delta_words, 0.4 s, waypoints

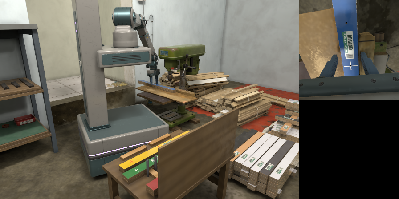R 33 495 1861, 4 100 -4, 75 0 66, 53. Base. Camera 831, 0 33 94, 100 1 0

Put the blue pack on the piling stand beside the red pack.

R left 15 down 4 near 13 tipaway 0
